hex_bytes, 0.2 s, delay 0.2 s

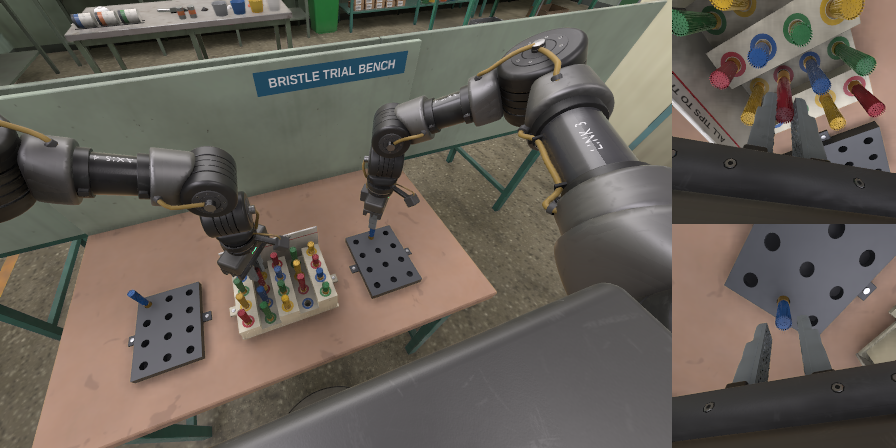R 109 584 474, 0 100 0, -38 0 -93, 27. L -187 559 298, 0 100 0, -35 0 -94, 16. Base. Camera 688, 0 79 62, 100 0 0

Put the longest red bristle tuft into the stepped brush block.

7F37FE852800800800C217E7806844800800800FEF800800800
